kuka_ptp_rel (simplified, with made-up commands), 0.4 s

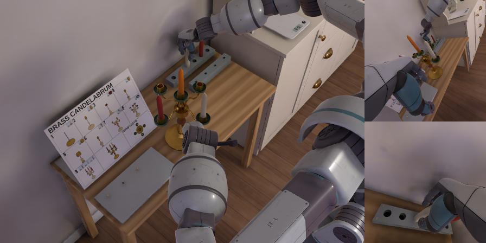R joints 90 28 -112 63 51 -45 78, 894 -212 99, -1 0 -100, 96 -26 -1, 36, tips 21 30 153, 30 86 155, 6 86 155. L joints 47 93 -53 143 63 -43 25, 416 290 320, 0 0 -100, -82 57 0, 65, tips 22 -15 153, 30 -100 155, 5 -100 155. Torso joints 551. Base. Camera -68 888 1485, 41 -45 -79, -75 -67 -1

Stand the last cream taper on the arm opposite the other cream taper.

R: GRIP(19.8)
R: SET_thumb({thumb_x 0.0, thumb_y 6.6, thumb_z 0.0})
R: SET_index({index_x 0.0, index_y -9.4, index_z 0.1})
R: SET_middle({middle_x 0.0, middle_y -7.0, middle_z 0.0})
L: PTP_REL {A1 0.00, A2 0.04, A3 0.00, A4 0.00, A5 0.02, A6 0.05, A7 -0.02}
L: GRIP(64.4)
